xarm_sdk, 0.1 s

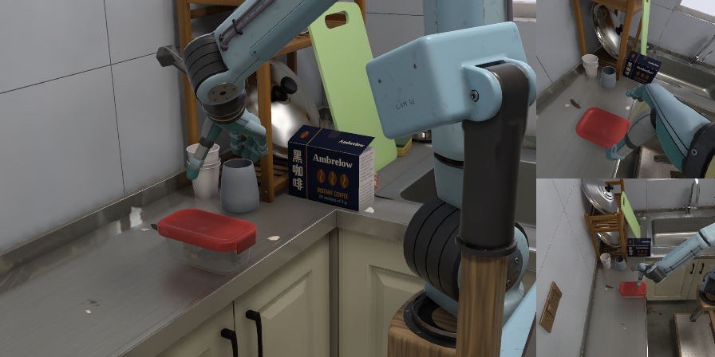R 683 -113 188, 40 -1 -92, 0 -100 2, 96, tips 15 -17 120, 21 108 123, 4 111 123, -13 112 119, -28 109 99. Camera -47 798 582, 54 -77 -34, -83 -56 -3
arm.set_servo_cartesian([682.8, -112.6, 188.3, 179.0, -23.4, 0.4])
arm.set_gripper_position(850)
arm.move_thumb(14.9, -17.1, 120.5)
arm.move_index(20.9, 108.3, 123.1)
arm.move_middle(3.6, 111.2, 122.6)
arm.move_ring(-12.9, 112.0, 119.1)
arm.move_little(-28.2, 109.3, 98.9)

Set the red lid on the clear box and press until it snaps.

finish()
